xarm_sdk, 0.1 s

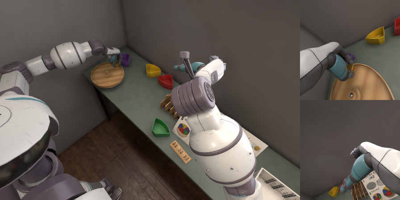R 610 -45 586, 41 74 -54, 88 -47 1, 119, tips 21 -14 152, 30 130 154, 6 130 154. L 637 606 135, 0 1 -100, -97 -25 -1, 24, tips 21 -34 153, 34 -77 155, 9 -79 154. Base. Camera 173 -271 1024, 39 42 -82, 73 -68 -1
right.set_servo_cartesian([609.6, -45.2, 586.2, 178.8, -57.3, 62.7])
right.set_gripper_position(850)
right.move_thumb(21.3, -13.6, 151.9)
right.move_index(29.9, 129.7, 153.6)
right.move_middle(5.8, 130.3, 154.5)
left.set_servo_cartesian([637.4, 606.3, 135.1, -179.7, 0.5, -75.3])
left.set_gripper_position(171)
left.move_thumb(20.7, -33.8, 153.0)
left.move_index(33.6, -77.3, 154.7)
left.move_middle(8.8, -78.9, 153.9)
base.move(0.0, 0.0, 0.0)

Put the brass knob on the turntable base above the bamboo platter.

right.set_servo_cartesian([610.0, -45.5, 586.0, 178.7, -57.3, 62.6])
right.move_thumb(21.2, -13.5, 151.9)
right.move_index(30.0, 129.5, 153.6)
right.move_middle(5.7, 130.2, 154.5)
left.set_servo_cartesian([600.9, 614.6, 140.4, -180.2, 0.2, -73.0])
left.set_gripper_position(66)
left.move_thumb(22.0, -44.8, 150.4)
left.move_index(32.5, -70.8, 152.8)
left.move_middle(8.7, -74.9, 152.3)
base.move(-0.1, 0.1, 0.0)
